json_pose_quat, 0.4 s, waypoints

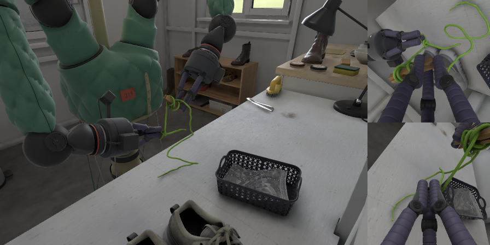R 484 -177 151, 4 95 -29, 35 26 90, 4. L 498 -97 201, 0 -71 -71, 0 71 -71, 14. Camera 877 -496 440, -60 65 -47, 74 67 -2
{"right": {"position": [0.484, -0.177, 0.151], "rotation": [0.088, -0.156, -0.789, -0.587], "gripper": 0.004}, "left": {"position": [0.498, -0.097, 0.201], "rotation": [0.001, -0.001, -0.924, 0.382], "gripper": 0.014}}

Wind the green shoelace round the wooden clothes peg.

{"right": {"position": [0.490, -0.177, 0.149], "rotation": [0.097, -0.152, -0.789, -0.587], "gripper": 0.000}, "left": {"position": [0.497, -0.096, 0.202], "rotation": [0.001, -0.001, -0.924, 0.383], "gripper": 0.000}}
